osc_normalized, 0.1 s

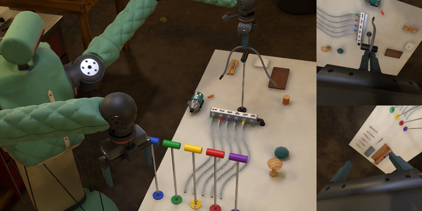R 816 22 1329, 0 0 -100, 0 100 0, 110. L 394 850 1166, 0 1 -100, -57 82 0, 7. Camera 1542 -306 2196, -66 40 -64, 57 82 -8

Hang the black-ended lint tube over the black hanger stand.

[-0.001, -0.002, 0.001, 0.000, 0.000, 0.000, -1.00, 0.001, 0.006, -0.052, -0.013, 0.011, 0.000, 1.00]
